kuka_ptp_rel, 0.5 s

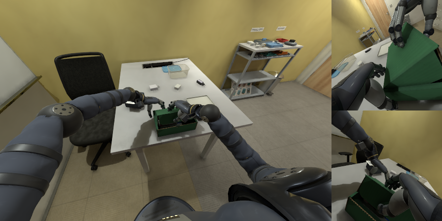R joints 9 36 -9 131 34 -66 29, 507 -187 861, 30 31 -90, 92 13 36, 52, tips 16 14 125, 21 81 126, 4 82 125, -12 89 122, -27 80 109. L joints 89 -4 -126 41 -10 42 116, 622 -127 787, -12 -20 -97, -27 95 -16, 83, tips 15 2 124, 21 -96 125, 4 -96 125, -13 -96 122, -28 -97 106. Torso joints 589. Camera 127 -25 1303, 67 -22 -71, -31 -95 0

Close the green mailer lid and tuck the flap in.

R: PTP_REL {A1 -10.98, A2 -1.55, A3 1.68, A4 0.54, A5 -6.87, A6 17.05, A7 -4.88}
R: GRIP(32.1)
R: SET_thumb({thumb_x 0.2, thumb_y 2.1, thumb_z 0.5})
R: SET_index({index_x 0.0, index_y -2.9, index_z 0.1})
R: SET_middle({middle_x 0.0, middle_y -3.4, middle_z 0.1})
R: SET_little({little_x -0.1, little_y -3.7, little_z 0.0})
L: GRIP(82.9)
L: SET_index({index_x 0.9, index_y -0.3, index_z 0.7})
